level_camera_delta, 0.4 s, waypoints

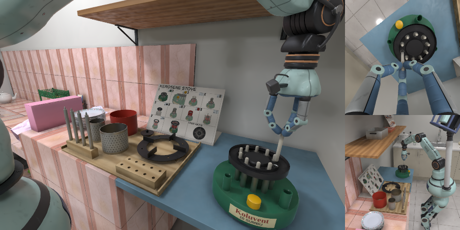R 283 162 377, 1 100 0, 1 0 100, 4, tips 0 -9 146, 9 5 146, -10 5 146. Base. Camera 406, 0 32 95, 100 -1 0

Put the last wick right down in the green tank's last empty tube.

R501547499500500500496t500507496i489496494m511494494 B500500500
